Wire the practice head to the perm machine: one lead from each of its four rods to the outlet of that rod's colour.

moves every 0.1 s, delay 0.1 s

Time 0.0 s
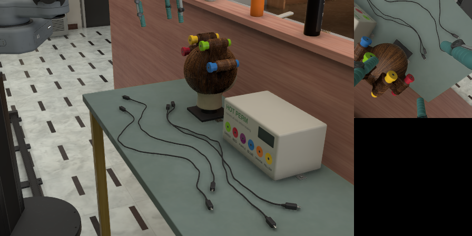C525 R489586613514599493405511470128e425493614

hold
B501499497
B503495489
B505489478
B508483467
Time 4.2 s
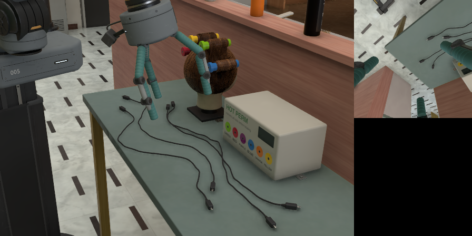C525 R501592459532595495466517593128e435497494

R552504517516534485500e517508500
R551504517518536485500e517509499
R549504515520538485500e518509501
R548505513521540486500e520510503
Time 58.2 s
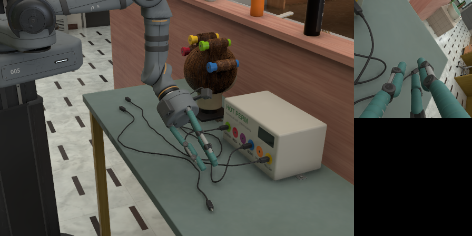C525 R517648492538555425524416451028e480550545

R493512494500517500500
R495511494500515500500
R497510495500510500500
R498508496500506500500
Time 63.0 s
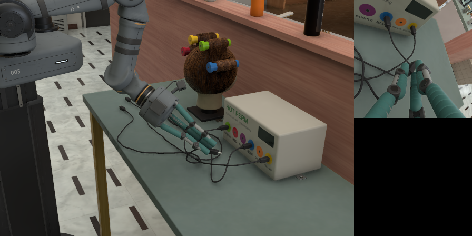C525 R519644512580554473551416483016e467546534

R503502526500482500500
R503503526500482501500
R504503526500482501500
R505503525501482500500
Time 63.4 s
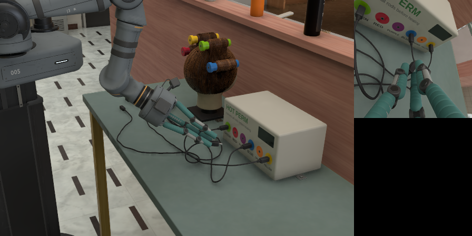C525 R521645523584555495555416498016e467547529

R506504524501482500500
R507505523500482500500
R508506523500482500500
R510507521501483501500
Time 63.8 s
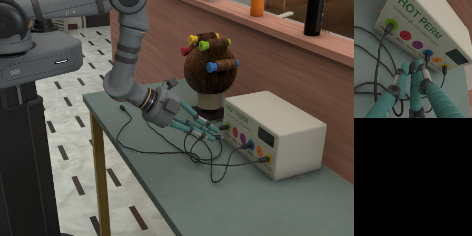C525 R524647535582554520552416514016e470549522

R512507518501485501500
R511506513500490500500
R508504508499494500500
R505502505
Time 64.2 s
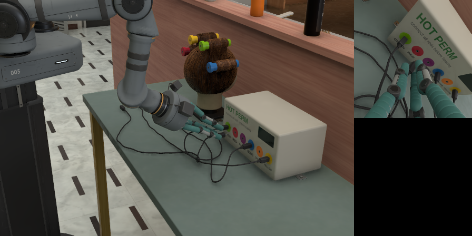C525 R529650541577555532550416521016e473551517

R502500501500499500500
hold
hold
hold
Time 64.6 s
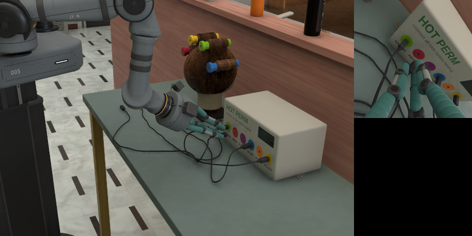C525 R529650541577555534550416523016e473551517

hold
hold
hold
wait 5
R503500502
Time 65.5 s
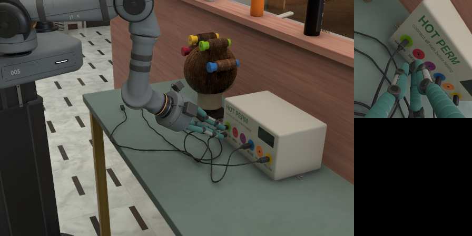C525 R530650541577555534550416523016e473551517

R506501504501499499500
R509501505501498499500
R510500506501498499500
R510500505
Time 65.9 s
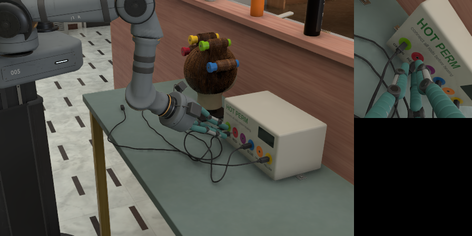C525 R533650543577553536548415523016e474552517

R510499505
R510498506500499499500
R511497507500499497500
R510496507501499497500
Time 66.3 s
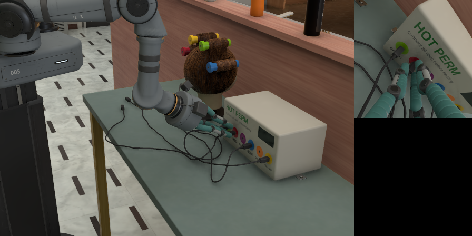C525 R536651545576553536548415523016e475553518

R510495507501499497500
hold
R510495508
hold
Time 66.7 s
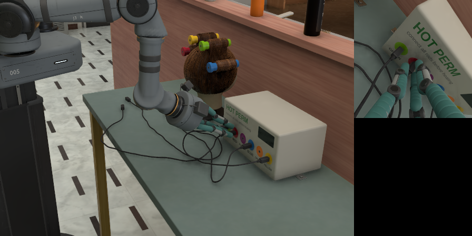C525 R536650545576554536548416523016e476553518

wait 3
R506497504501500498500
R502499502500500499500
R500499500
R499499500
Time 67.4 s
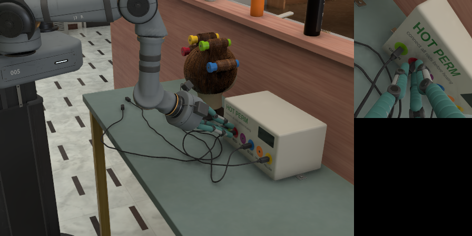C525 R536650545576554536548416523016e475552518

R498499500501500500500
hold
hold
hold
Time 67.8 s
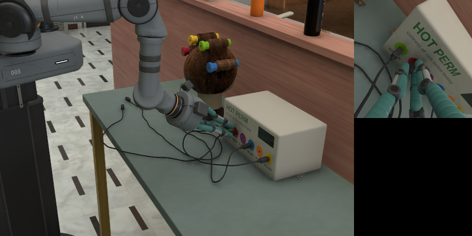C525 R536650545576553536549416523016e475552518

hold
R500499500500500500512
R501499501
hold
hold
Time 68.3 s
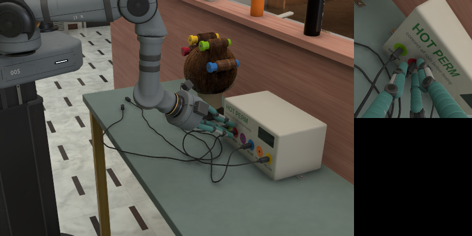C525 R537650545576553536548416523028e475552518

hold
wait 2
R496498498
R491494495
R483487491
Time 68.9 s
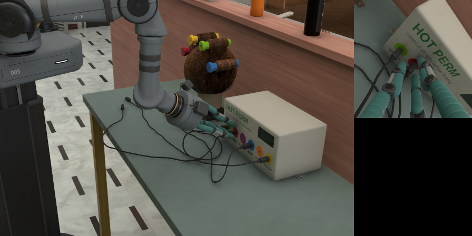C525 R535650545576554536549416523028e475551518

R477482489
R473479487
R472477486
R472476487e488478485
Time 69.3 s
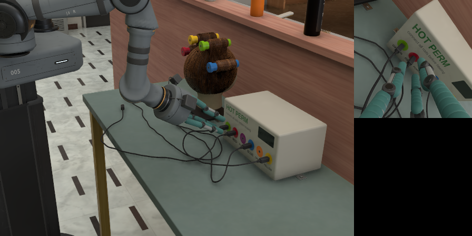C525 R525642540576554536549416523028e469542513

R475478488
R482484491
R488490495
R494495498
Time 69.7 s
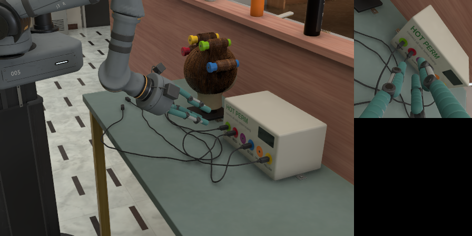C525 R515633535576554536549416523028e465535509

hold
hold
hold
B499500500
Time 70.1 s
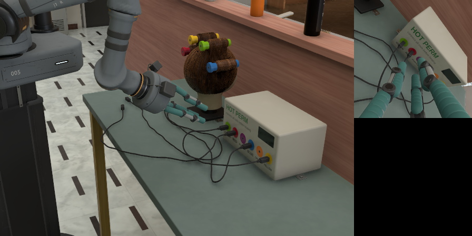C525 R514633535576554536549416523028e464535508

B494502497
B485505490
B473508483
R499499502 B463511476
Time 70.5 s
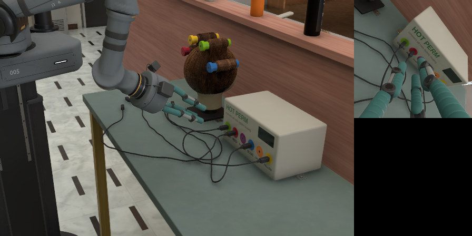C525 R512633536577554534549416521028e460535512

B454513471
B446513466
B440513463
B437513461
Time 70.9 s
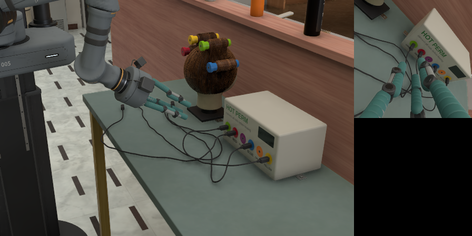C525 R499633544580553526551415516028e445535525

B436512460
B437509461
B440506463
B445504466
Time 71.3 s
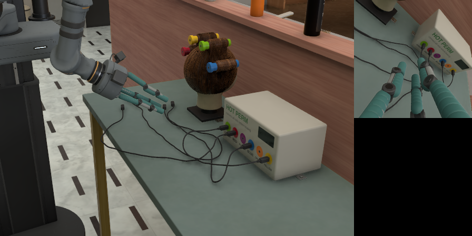C525 R482633554583553517552415510028e427535541

B452503471
B461502476
B471500482
B483499489
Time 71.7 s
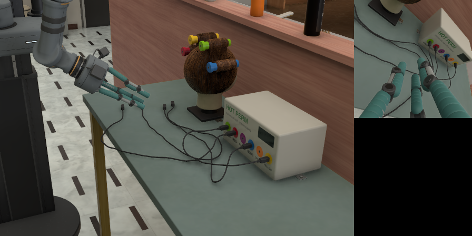C525 R469632561584553510553415506028e414535552

hold
hold
hold
hold
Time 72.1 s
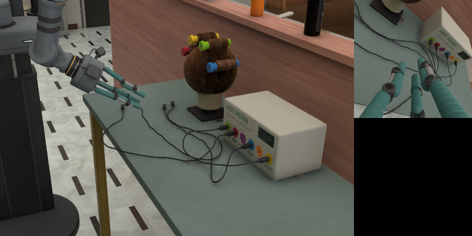C525 R470633561584554510553416506028e413535552

hold
hold
hold
R502501504500498501509
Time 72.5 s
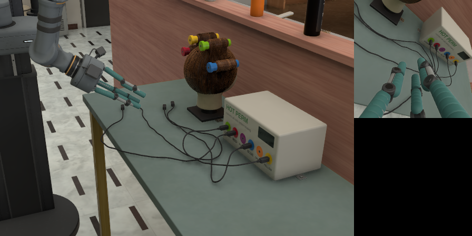C525 R469633561584554510553416506028e413535552

R504501510499495501500
R507501517499490502500
R510502523499487503500
R512503527498484504500
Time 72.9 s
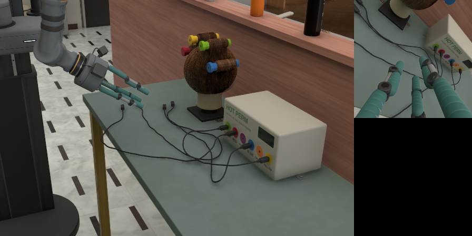C525 R472633568580556520554417514037e415533553

R513504530498483503500
R513504531499482503500
R512504530499482503500
R512505528500483502500
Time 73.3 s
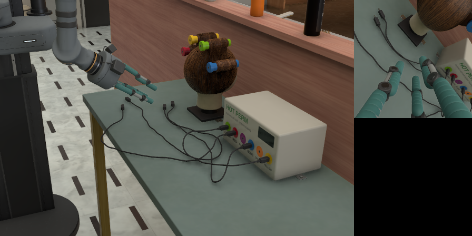C525 R479635582569560541552420532037e420532555

R511506527500484501500
R511507527500484501500
R511507527500484501500
R510508526501484500500
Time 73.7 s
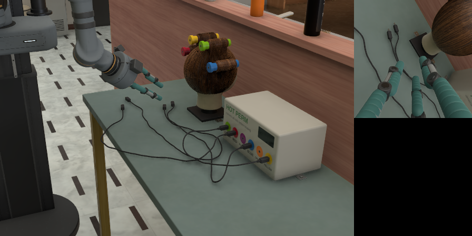C525 R483638592558561554545421542037e427536557

R510509526501484500500
R510511526501483499500
R510514528502482499500
R509516527503483499500
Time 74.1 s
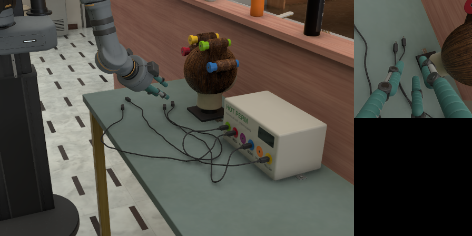C525 R489644606540559570530419551037e436545560

R508518525503483498500
R506519522502485498500
R505519519502487498500
R504516514502491498500
